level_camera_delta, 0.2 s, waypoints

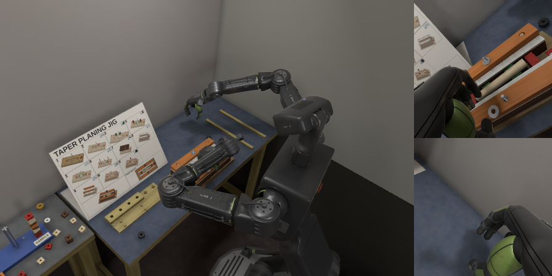R 6 1067 1296, 0 100 0, -85 0 53, 41, tips 15 19 124, 24 75 125, 6 74 126, -10 40 66, -21 39 59. L 86 1087 979, 1 100 -1, 75 -2 -66, 22, tips 16 -20 106, 17 -71 107, 6 -44 74, -10 -40 66, -21 -39 59. Base. Camera 1204, 5 68 73, 100 -7 0

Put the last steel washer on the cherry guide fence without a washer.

R500500501499501500501t500500500i499500500m500501500r500499499l500500500 L500504500501500501498t500498500i500499500m500501501r500500500l500500501 B500500500
